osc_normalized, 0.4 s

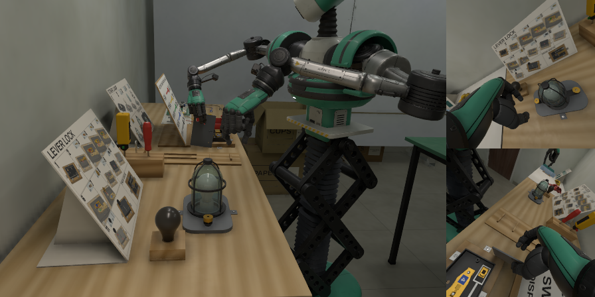R 334 -413 132, -15 2 -99, 26 96 -2, 34, tips 15 22 124, 23 70 125, 7 71 125, -10 40 67, -22 39 60. L 460 258 240, 0 0 -100, -100 0 0, 15, tips 15 -26 125, 15 -68 126, 6 -43 74, -10 -40 66, -21 -39 59. Base. Camera 807 1032 488, -35 -88 -31, -93 36 4

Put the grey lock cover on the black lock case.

[-0.076, 0.028, 0.036, 0.015, 0.002, 0.001, 0.58, 0.000, 0.020, 0.000, 0.000, -0.017, 0.002, 0.000, -0.024, 0.000, 0.000, 0.000, 0.000, 0.000, 0.000, 0.000, 0.000, 0.000, 0.000, 0.000, 0.000, 0.000, 0.68, 0.000, 0.000, 0.000, 0.000, 0.000, 0.000, 0.000, 0.000, 0.000, 0.000, 0.000, 0.000, 0.000, 0.000, 0.000, 0.000, 0.000, 0.000]
